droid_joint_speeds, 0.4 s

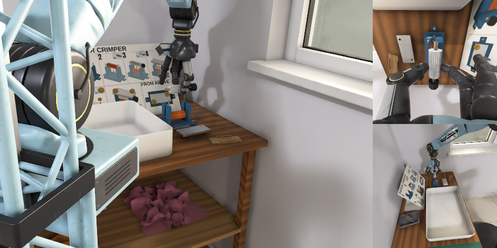R joints -3 48 3 76 -3 56 -43, 863 66 154, 0 0 -100, 66 76 0, 24, tips 0 -25 175, 30 98 175, 0 22 177, -30 98 175. Torso joints 474. Camera -387 -409 522, 88 31 -36, 35 -94 4

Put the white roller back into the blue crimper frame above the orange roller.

[0.01, 0.00, 0.03, 0.04, -0.02, -0.04, -0.09, 0.94, 0.000, 0.000, 0.000, 0.000, 0.000, 0.000, 0.000, 0.000, 0.000, 0.000, -0.006, 0.001, 0.000]
